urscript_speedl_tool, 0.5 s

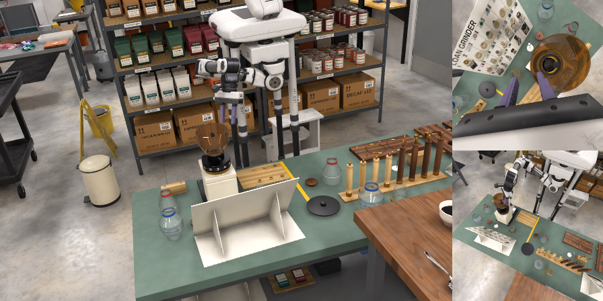R -77 698 1529, -16 94 -29, -88 0 47, 38. Base. Camera 1117, -6 48 88, 99 12 0

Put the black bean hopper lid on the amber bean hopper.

speedl(in_tool([-0.085, -0.185, 0.113, 0.13, -0.01, -0.35]), a=5)
rq_move(166)
set_base([0.000, 0.000, 0.000])
